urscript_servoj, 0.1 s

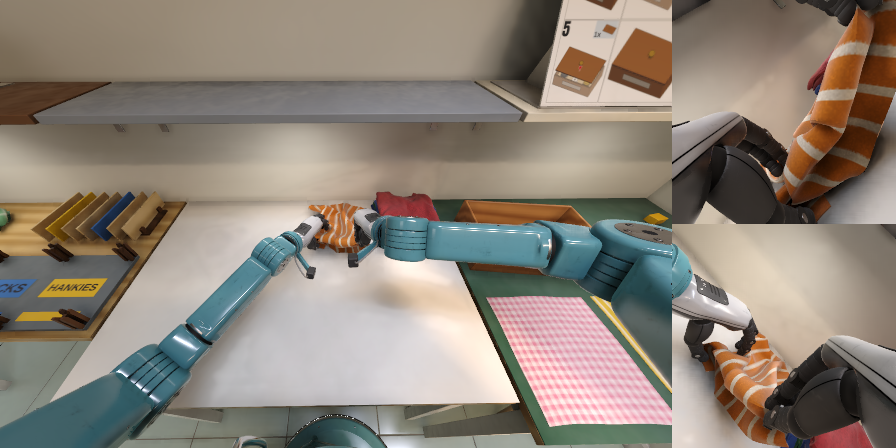R joints 80 33 -92 113 22 -69 78, 535 -64 893, 21 5 -98, 95 23 22, 0, tips 15 38 125, 22 51 126, 4 48 124. L joints 33 13 -37 84 10 -31 16, 619 48 810, 45 -22 -87, -78 38 -50, 46, tips 15 -16 125, 21 -77 126, 4 -78 126. Torso joints 280. Base. Head 0 46. Camera 159 0 1337, 70 0 -72, 0 -100 0
servoj([1.3974, 0.5822, -1.6037, 1.9728, 0.3915, -1.2096, 1.3690]) # right
rq_move(255) # right
set_thumb([0.015, 0.038, 0.125]) # right
set_index([0.022, 0.051, 0.126]) # right
set_middle([0.004, 0.048, 0.124]) # right
servoj([0.5834, 0.2258, -0.6449, 1.4669, 0.1702, -0.5421, 0.2814]) # left
rq_move(133) # left
set_thumb([0.015, -0.016, 0.125]) # left
set_index([0.021, -0.077, 0.126]) # left
set_middle([0.004, -0.078, 0.126]) # left
set_torso([0.280])
set_base([0.000, 0.000, 0.0000])
set_head([-0.0007, 0.7986])

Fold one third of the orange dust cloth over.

servoj([1.4143, 0.5998, -1.6176, 2.0076, 0.3783, -1.2085, 1.3891]) # right
rq_move(254) # right
set_thumb([0.019, 0.074, 0.108]) # right
set_index([0.018, 0.027, 0.114]) # right
set_middle([0.005, 0.040, 0.119]) # right
servoj([0.5836, 0.2238, -0.6454, 1.4574, 0.1687, -0.5333, 0.2804]) # left
rq_move(126) # left
set_thumb([0.015, -0.014, 0.124]) # left
set_index([0.021, -0.076, 0.126]) # left
set_middle([0.004, -0.077, 0.126]) # left
set_head([-0.0007, 0.7959])
